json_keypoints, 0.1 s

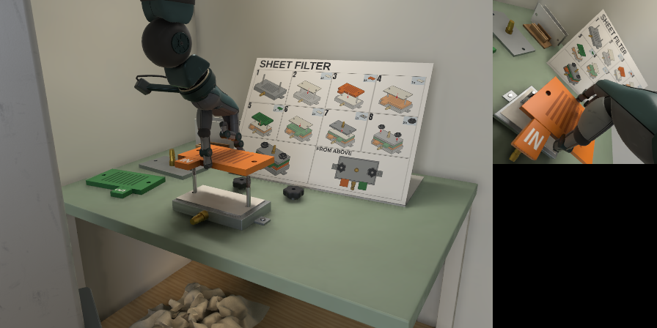R 190 -416 121, -13 -6 -99, 45 -89 0, 58, tips 15 -2 125, 16 97 126, 6 45 63. Base. Camera -528 -105 361, 85 -42 -32, -45 -89 -2
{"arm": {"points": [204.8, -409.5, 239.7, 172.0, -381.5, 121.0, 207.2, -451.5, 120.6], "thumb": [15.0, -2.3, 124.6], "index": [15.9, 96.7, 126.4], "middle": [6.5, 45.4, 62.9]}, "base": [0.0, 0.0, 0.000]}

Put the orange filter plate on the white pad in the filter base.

{"arm": {"points": [222.1, -403.5, 234.6, 192.1, -383.5, 115.9, 222.4, -438.6, 115.6], "thumb": [16.2, 30.8, 123.6], "index": [16.2, 63.9, 127.1]}}
